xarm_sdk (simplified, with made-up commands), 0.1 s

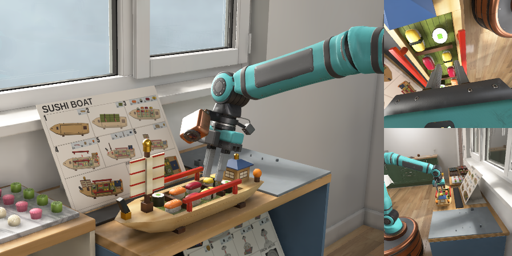R 602 111 102, -3 27 -96, -99 -11 0, 31. Camera -448 1063 596, 74 -62 -25, -64 -77 2
arm.set_servo_cartesian([601.9, 110.8, 101.9, 179.9, 15.9, -83.9])
arm.set_gripper_position(239)

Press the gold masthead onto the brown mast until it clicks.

arm.set_servo_cartesian([602.0, 112.6, 90.9, 179.9, 15.8, -83.9])
